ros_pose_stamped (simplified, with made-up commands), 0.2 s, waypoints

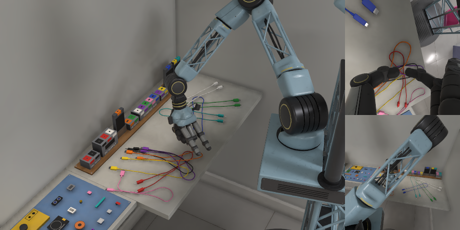R 513 -113 900, -21 16 -96, -75 60 27, 12, tips 0 -19 158, 30 117 163, 0 16 160, -30 125 157. Base. Camera 116 1435 2290, 22 -76 -61, -96 -27 -2
pose: {position: {x: 0.5127, y: -0.1126, z: 0.8997}, orientation: {x: 0.429, y: -0.893, z: -0.121, w: 0.061}}
gripper: {position: 0.0119}
thumb: {thumb_x: 0.0000, thumb_y: -0.0189, thumb_z: 0.1577}
index: {index_x: 0.0303, index_y: 0.1172, index_z: 0.1634}
middle: {middle_x: 0.0000, middle_y: 0.0163, middle_z: 0.1602}
ring: {ring_x: -0.0303, ring_y: 0.1246, ring_z: 0.1571}
base: {forward: 0.0000, left: 0.0000, turn_left: 0.000}

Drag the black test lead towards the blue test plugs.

pose: {position: {x: 0.5428, y: -0.1045, z: 0.8924}, orientation: {x: 0.295, y: -0.951, z: -0.094, w: 0.022}}
gripper: {position: 0.0133}
thumb: {thumb_x: 0.0000, thumb_y: -0.0196, thumb_z: 0.1581}
index: {index_x: 0.0303, index_y: 0.1205, index_z: 0.1602}
middle: {middle_x: 0.0000, middle_y: 0.0172, middle_z: 0.1606}
ring: {ring_x: -0.0303, ring_y: 0.1246, ring_z: 0.1572}
base: {forward: 0.0001, left: 0.0000, turn_left: 0.000}
